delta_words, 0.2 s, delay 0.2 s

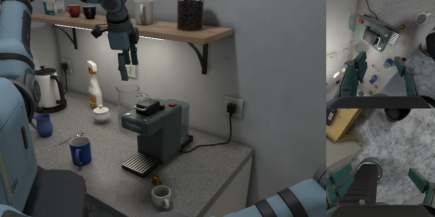R 232 482 310, 0 100 0, 16 0 -99, 120. L -111 267 909, 6 92 39, -17 39 -90, 66. Camera 698, 0 41 91, 100 1 0

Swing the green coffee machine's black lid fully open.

R right 0 L right 6 down 35 away 26 tipaway 12 cw 11 close 23
